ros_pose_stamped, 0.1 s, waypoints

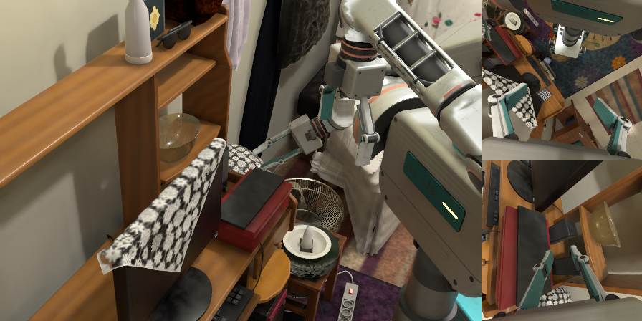R 255 -588 229, 83 -15 -54, 45 -39 80, 42. L 341 -28 678, 0 0 -100, 0 100 0, 144. Camera 856 790 1307, -29 -75 -59, -95 32 5
right_pose: {position: {x: 0.2551, y: -0.5879, z: 0.2286}, orientation: {x: 0.752, y: 0.451, z: 0.363, w: 0.316}}
right_gripper: {position: 0.0424}
left_pose: {position: {x: 0.3412, y: -0.0280, z: 0.6783}, orientation: {x: -0.001, y: 1.000, z: -0.001, w: 0.000}}
left_gripper: {position: 0.1440}

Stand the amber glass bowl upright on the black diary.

right_pose: {position: {x: 0.3151, y: -0.6124, z: 0.2867}, orientation: {x: 0.779, y: 0.486, z: 0.296, w: 0.264}}
right_gripper: {position: 0.0454}
left_pose: {position: {x: 0.3422, y: -0.0281, z: 0.6778}, orientation: {x: -0.001, y: 1.000, z: -0.001, w: 0.000}}
